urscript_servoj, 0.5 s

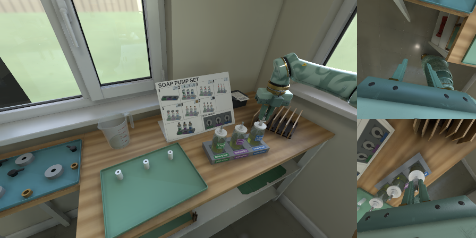R joints 110 74 -103 72 -120 107 -4, 481 -573 181, 1 1 -100, -53 -85 -1, 12. L joints 83 81 -62 118 139 -128 82, 401 403 227, 0 1 -100, -1 -100 -1, 46. Torso joints 282. Base. Head -24 37. Camera 168 -36 552, 73 -33 -60, -41 -91 0
servoj([1.9249, 1.2932, -1.7931, 1.2597, -2.0928, 1.8645, -0.0778]) # right
rq_move(226) # right
servoj([1.4538, 1.4110, -1.0735, 2.0527, 2.4177, -2.2282, 1.4241]) # left
rq_move(149) # left
set_torso([0.282])
set_base([0.000, 0.000, 0.0000])
set_head([-0.4209, 0.6477])

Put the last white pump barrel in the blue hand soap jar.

servoj([1.8457, 1.2919, -1.7832, 1.2565, -2.0470, 1.7671, -0.0348]) # right
rq_move(254) # right
set_base([0.000, 0.000, -0.0006])
set_head([-0.4196, 0.6476])
